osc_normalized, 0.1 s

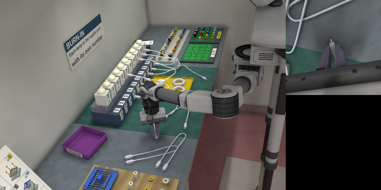R 613 248 14, -9 15 -99, 89 46 -1, 11. Base. Camera 209 1192 926, 35 -75 -56, -93 -34 -13

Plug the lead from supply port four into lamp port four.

[0.005, -0.007, 0.087, 0.000, 0.001, -0.041, 1.00, 0.000, 0.000, 0.000]
